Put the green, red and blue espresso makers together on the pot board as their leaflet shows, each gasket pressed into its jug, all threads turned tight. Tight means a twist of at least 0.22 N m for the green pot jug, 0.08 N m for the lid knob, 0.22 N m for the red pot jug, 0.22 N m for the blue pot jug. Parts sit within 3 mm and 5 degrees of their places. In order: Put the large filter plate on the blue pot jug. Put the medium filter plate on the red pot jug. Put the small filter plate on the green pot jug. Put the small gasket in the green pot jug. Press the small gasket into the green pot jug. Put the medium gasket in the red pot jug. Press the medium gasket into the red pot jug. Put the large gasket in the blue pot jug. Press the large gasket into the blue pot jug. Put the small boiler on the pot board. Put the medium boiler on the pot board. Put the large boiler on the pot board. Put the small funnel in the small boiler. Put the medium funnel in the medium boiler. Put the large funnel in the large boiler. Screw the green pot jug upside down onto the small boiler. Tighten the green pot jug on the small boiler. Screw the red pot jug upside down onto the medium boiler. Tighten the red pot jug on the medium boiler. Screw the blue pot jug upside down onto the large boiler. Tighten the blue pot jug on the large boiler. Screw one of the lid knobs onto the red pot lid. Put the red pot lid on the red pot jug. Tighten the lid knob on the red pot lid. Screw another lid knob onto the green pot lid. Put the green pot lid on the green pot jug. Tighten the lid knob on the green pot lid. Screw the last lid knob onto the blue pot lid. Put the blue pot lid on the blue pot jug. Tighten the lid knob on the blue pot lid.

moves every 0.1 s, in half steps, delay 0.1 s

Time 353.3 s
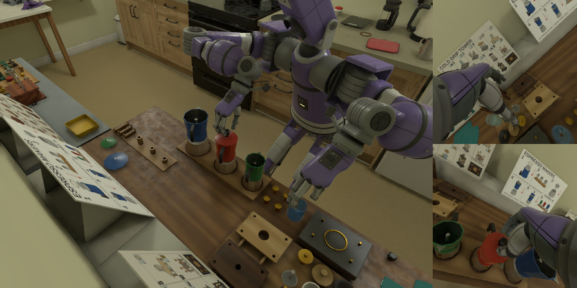C544 R511652429500600494422496437034t515523624i523572626m506572625r490540566e480604505 L557631346500600500581500559093t515507625i524399625m506399625r490460566e648607363

R500466500
R500468500
R500476500
R501484498
R500494500
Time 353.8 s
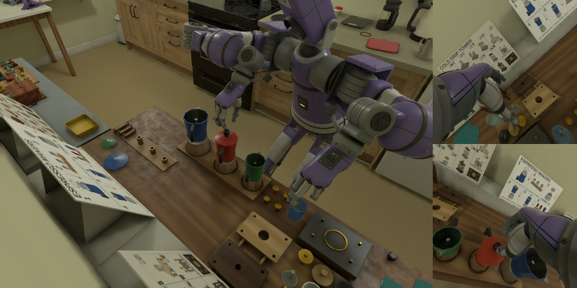C544 R512644429500600494422496437034t515523624i523572626m506572625r490540566e481599505 L557631346500600500581500559093t515507625i524399625m506399625r490460566e648607363

hold
hold
hold
hold
R468494531502502501500e498494552 L541528493500496500500t500497500i500504500m500505500
R435486564 L582556489500494500500t500491500i500510500m500511500
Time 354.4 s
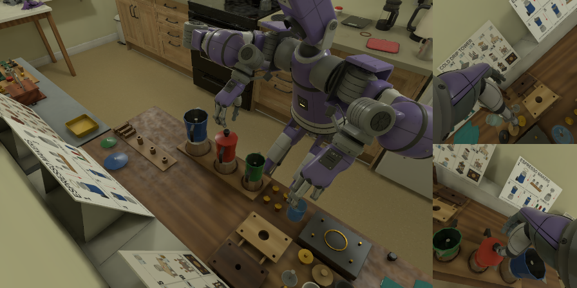C544 R511642430500600494422496437034t515523624i523572626m506572625r490540566e481599505 L558632346500600500581500559093t515507625i524399625m506399625r490460566e648608363

R426482578503502499500 L599564491500494500500t500489500i500512500m500513500
R425482579 L600566489500492500500t500490500i500511500m500512501
R424484575504502501500 L596566485500492500500t500490500i500511500m500512501
R423484574504502501500 L597566484500492500500t500490500i500511500m500512500e571518576
R424484575503502499500 L596564485500492500500t500491500i500511500m500513500
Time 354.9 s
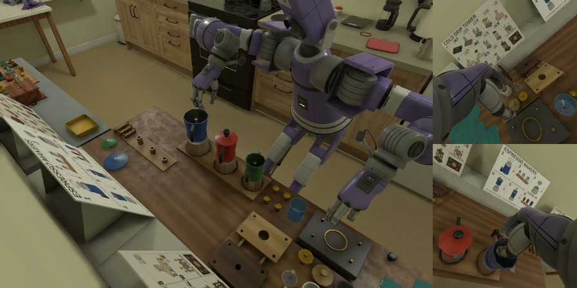C544 R490638451500600497421498439034t515523624i523572626m506572625r490540566e484602536 L584650342500600500576500564060t515492625i524417626m506418626r490460566e671613380

R423482574502504501500 L598566488500494500500t500491500i500507500m500506500
R425484573504502501500 L596564487501494498500t500491500i500506500m500505500
R425484573504502499500 L595566485501492498500t501498499m500503499e537508568
R424484575 L595566485500492500500t501484497i499511498m500511497r500500498e528514563
R428484572502502501500 L596564487500492500500t500497500i500501500m500501500r501500500e522510557
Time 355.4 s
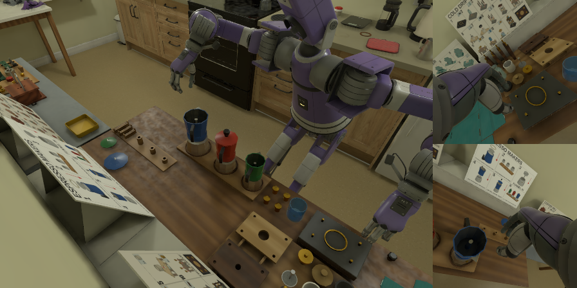C544 R471634470501600499420500440034t515523624i523572626m506572625r490540566e495606558 L608666339500600500572500569038t515481625i524427626m506428626r490460566e685616401

R441486560504502501500 L598566486500492500500t501487498i499506499m500504499r500500499e518512551
R457490542 L592564486500492500500t500504501i500496501m500495501r500500501e513512541
R477496522 L574554488e507516528
L553540493499496497500t499507501r500500501
L527520497
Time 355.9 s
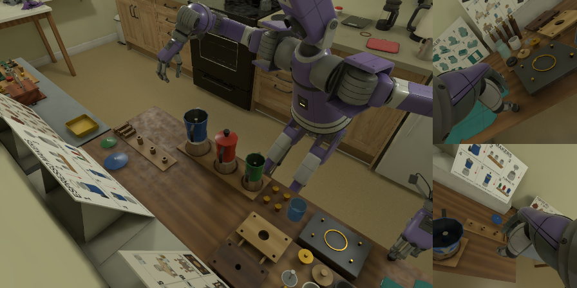C544 R457631484500600501419501441034t515523624i523572626m506572625r490540566e501607565 L635685335500600500568500574031t515476624i523430625m506430625r490460566e689619413

hold
hold
hold
hold
L500526500
L500552500502500501500
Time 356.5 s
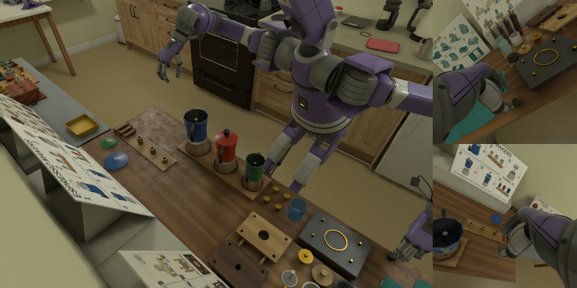C544 R457630484500600501419500441034t515523624i523572626m506572625r490540566e500607565 L637687335500600500567500574034t515478624i523429626m506429625r490460566e690620414

L499556497
L501546498e493520489
L500532500
L499520502
R500500500
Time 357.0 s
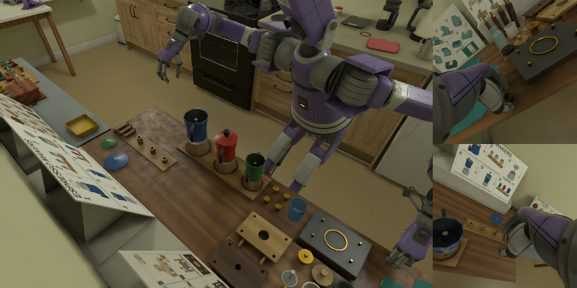C544 R457631484500600501419500441034t515523624i523572626m506572625r490540566e500608565 L637699335500600501567500574034t515478624i523429626m506429625r490460566e688624411

hold
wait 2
Lt500495500i500506500m500504500
hold
Lt500495500i500506500m500504500
Lt500496500i500506500m500504500
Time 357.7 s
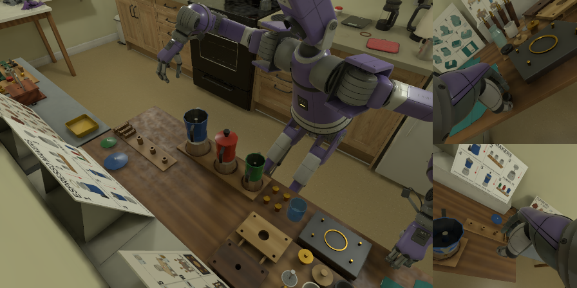C544 R457631484500600501419500441034t515523624i523572626m506572625r490540566e500608565 L636700335500600501567500574027t515475624i523433626m506432625r490460566e688624411

Lt500496500i500506500m500504500
Lt500496500i500506500m500504500
Lt500501500i500501499m500504500
Lm500505500
Lt501495499i500505499m500501500
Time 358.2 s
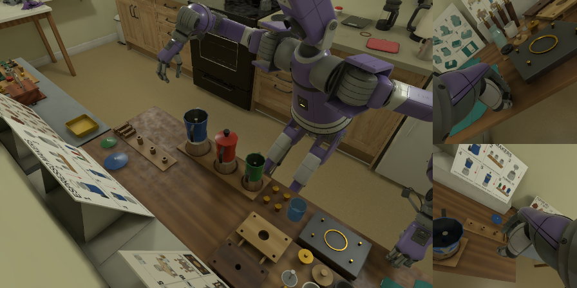C544 R457631484500600501419500441034t515523624i523572626m506572625r490540566e500608565 L636699335500600501567500574020t515472625i524439626m506437625r490460566e688624411

Lt501486497i499508499m500502499r500500498
Lt501484496i499508498m500502498r500500497
Lt501484496i498509498m499505498
L500490500t502484496i498509497m499506497r500500497
L498468499t503485496i498510497r500500497
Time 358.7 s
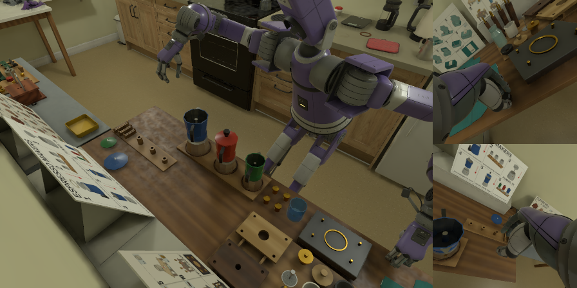C544 R457631484500600501419500441034t515523624i523572626m506572625r490540566e500608565 L636700335500600501567500574017t514471624i524440626m506437625r490460563e688624411

L487448502499498502500m500507497
L467432503500496500500t504484495r500500497e503482503
L447422505500494500500e500482494
L435420504500490500500t504483495i498511496r500499497e496484482
L421434506500488500500t504481494m500508497e491488467
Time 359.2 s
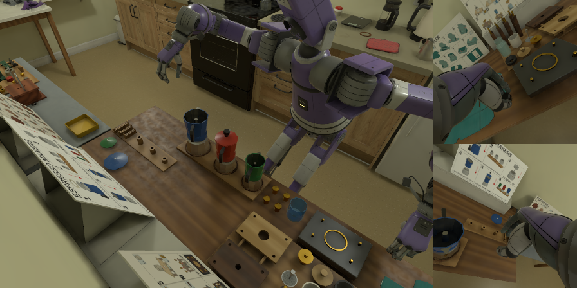C544 R457631484500600501419501441034t515523624i523572626m506572625r490540566e500608565 L630684335500600500565500576016t514470624i524440626m506438625r490460559e689620411

L404458508500488500500t504480493i498512495r500499498e481500446
L397478510500488500500r500499499
L392490510500486500500r500499499
L389496514502484501500t504480494r500499499
L388498515499484502500
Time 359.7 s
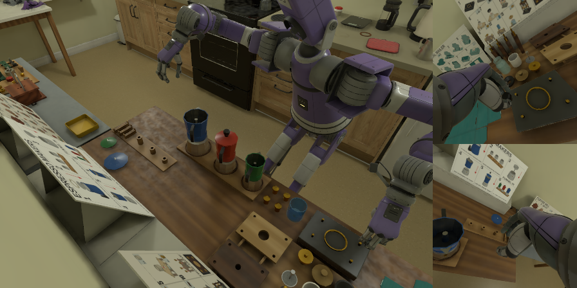C544 R457631484500600501419500441034t515523624i523572626m506572625r490540566e500608565 L604674338500600500555500583016t514470624i524440626m507438625r490458557e682619396

L390498518499484502500
L391496519500484500500
L390498522500484500500
L391498525500484500500
L393498528500482500500e372476429
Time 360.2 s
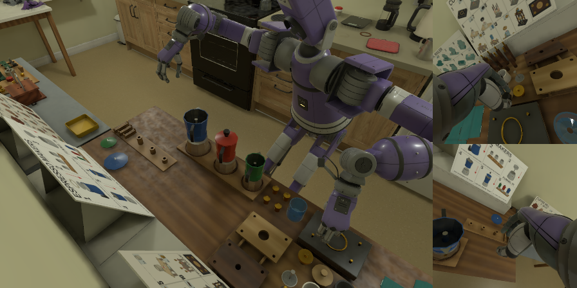C544 R457631484500600501419500441034t515523624i523572626m506572625r490540566e500608565 L574673343500600500542500591016t514470624i524441626m507438625r490457556e660614370

L396496531499482502500e369472445
L394496535499482502500e364472458
L397498540500482500500
L399496545500482500500
L400496549500482500500
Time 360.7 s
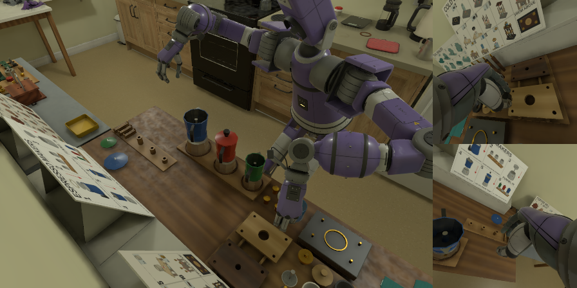C544 R457631484500600501419500441034t515523624i523572626m506572625r490540566e500608565 L545672352500600500526500597016t514470624i524441626m507438625r490457556e623608356

L400498554500482500500e364490513
L403498557500480500500
L409496559500480500500
L408496563499480502500
L420498557499482502500e400502549
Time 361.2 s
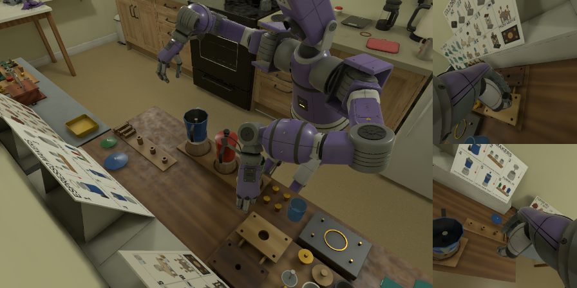C544 R457631484500600501419501441034t515523624i523572626m506572625r490540566e500608565 L520672365500600500509500600016t514470624i524441626m507438625r490457556e587607360

L437498546500486500500
L463498527500492500500
L486500510t505480493i497513495m499509496
Lt505483495i498511496m499507497
L500500500t505486496i498510497m499506498r500499500
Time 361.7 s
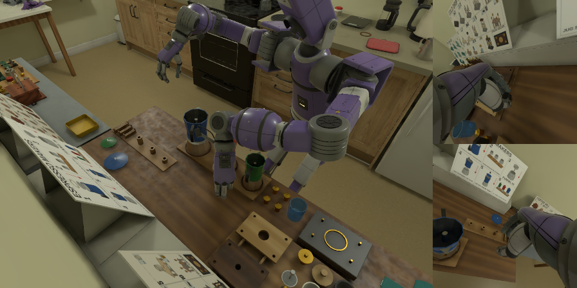C544 R457631484500600501419501441034t515523624i523572626m506572625r490540566e500607565 L504671376500600500496500600016t514470624i524441626m507438625r490457556e569608370

Lm500505498
B501499499
Lt502486496i498511496 B503496497
B506492494
B509488490
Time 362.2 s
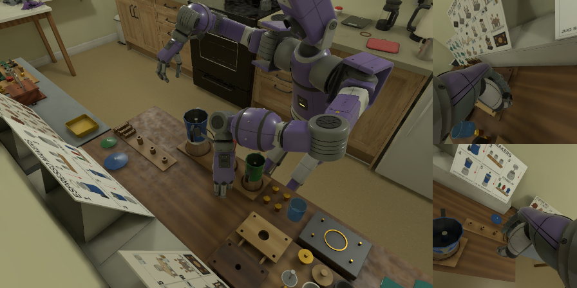C544 R456630484500600501419500441034t515523624i523572626m506572625r490540566e500607565 L503671377499600500497500600016t516471624i524440626m506438625r490456556e568608370

B513483486
B515479483
B518476480
B520473478
L500500500 B522469476
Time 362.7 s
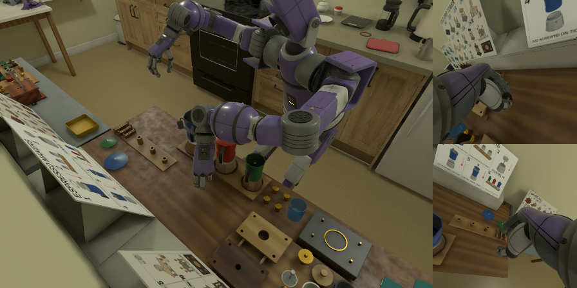C544 R447631494500600501416500445034t515523624i523572626m506572625r490540566e493607575 L488671385499600500502500600016t515471624i524440626m506438625r490456556e550608376

B524467473
B526465472
B527463470
B527463470
B527462469
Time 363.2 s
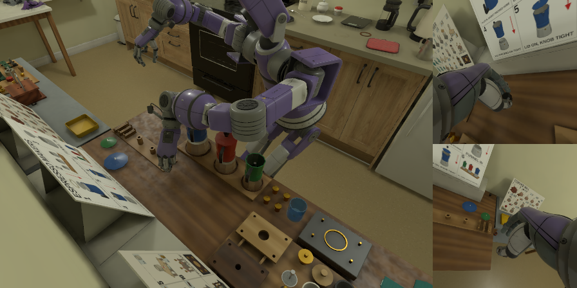C544 R428631517500600501411500454034t515523624i523572626m506572625r490540566e482607593 L458671404500600500512500599016t515471624i524440626m506438625r490456556e518608389

B528461469
B528462469
B526463470
B525465472
B524467474
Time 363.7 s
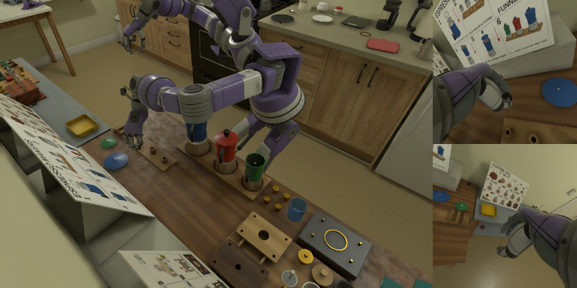C544 R407631549500600500406501466034t515523624i523572626m506572625r490540566e471607615 L422671433500600500524500597016t515471624i524440626m506438625r490456556e483608408

B523469475
B521471476
B518475479
B516479483
B513482486
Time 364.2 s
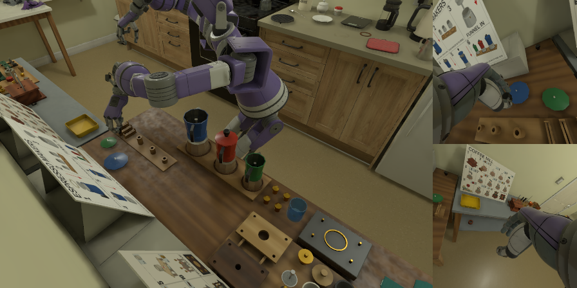C544 R394631574500600500403501475034t515523624i523572626m506572625r490540566e465607633 L399671457500600500533500594016t515471624i524440626m506438625r490456556e457608426

B510486489
B508490492
B505495495
hold
hold
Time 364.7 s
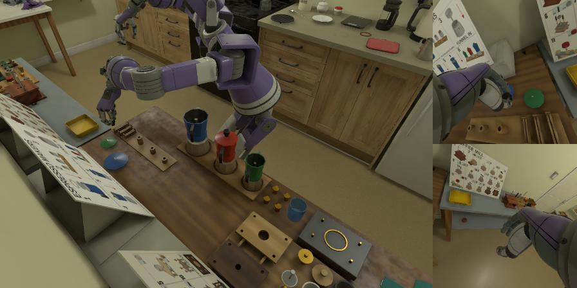C544 R390631584500600500402501478034t515523624i523572626m506572625r490540566e462607641 L390671467500600500537500593016t515471624i524440626m506438625r490456556e447608434

hold
hold
hold
hold
Lt502486496i498511496m500504499
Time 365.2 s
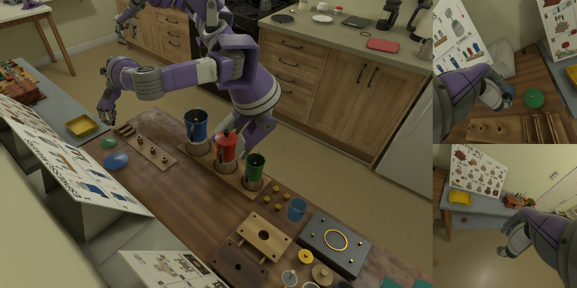C544 R390631584500600500402500478034t515523624i523572626m506572625r490540566e463607641 L390671467499600500537500593016t515471624i524440626m506438625r490456556e447608434

hold
hold
L467542497
L439580493
L443578494t503485496i497511496m499505498
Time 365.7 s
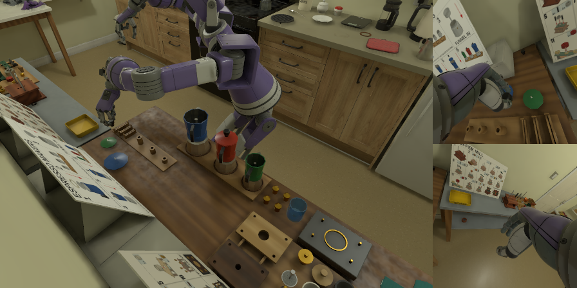C544 R390630584500600500402500478034t515523624i523572626m506572625r490540566e463607641 L387674466500600500537500593016t514471624i524441626m507438625r490456556e446610436

L459556496500502500500t504483495i497512495m499506497
L479528499t504481495i497513495m499507497
Lt504480494i498514495m500507497
Lt504483495i498512495m500505498
L500502500t504486496i498511496m500504499
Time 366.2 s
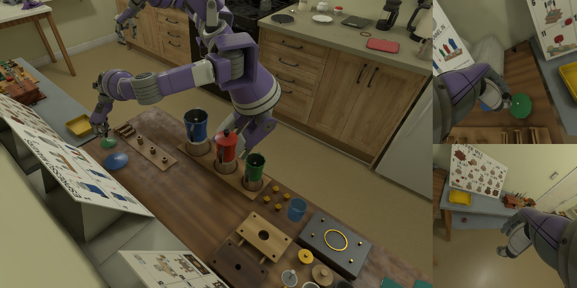C544 R390631584500600501402500478034t515523624i523572626m506572625r490540566e463607641 L378687466500600500538500593016t514471624i523441625m506438625r490456556e443618442

hold
hold
Li498510496
hold
L499502502
